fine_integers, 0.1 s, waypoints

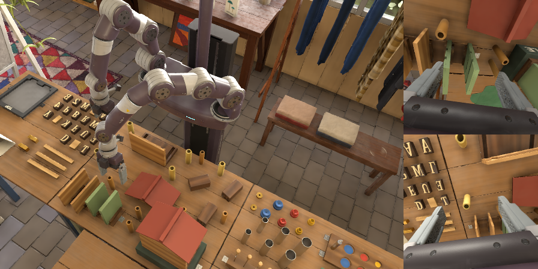R 331 -253 268, 0 0 -100, 0 100 0, 94. L 514 -82 201, 23 17 -96, -4 98 17, 94. Base. Camera 930 487 1352, -55 -25 -80, -49 87 6
33108,-25331,26838,4,-31371,-32,9400,51414,-8181,20094,-217,28944,2537,9400,0,0,0

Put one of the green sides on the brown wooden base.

32899,-25307,26896,2,-31406,-9,9400,51227,-8171,20193,-164,28895,2578,9400,3617,-798,1
